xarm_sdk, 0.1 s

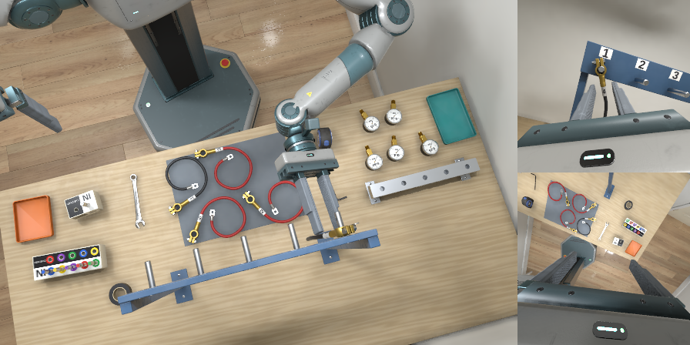R 381 -357 1383, 0 0 -100, 0 -100 0, 128. L 765 53 1198, 95 -25 17, -30 -86 42, 39. Base. Camera 738 -94 2051, -16 9 -98, 50 86 0
right.set_servo_cartesian([381.4, -357.1, 1383.1, -179.9, 0.1, 0.0])
right.set_gripper_position(850)
left.set_servo_cartesian([764.8, 53.2, 1197.9, 68.1, -63.2, 95.2])
left.set_gripper_position(262)
base.move(0.0, 0.0, 0.0)

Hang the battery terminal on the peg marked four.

right.set_servo_cartesian([381.5, -357.0, 1383.1, -179.9, 0.1, 0.0])
left.set_servo_cartesian([778.9, 48.6, 1197.8, 68.5, -63.1, 94.8])
base.move(0.1, 0.1, 0.0)
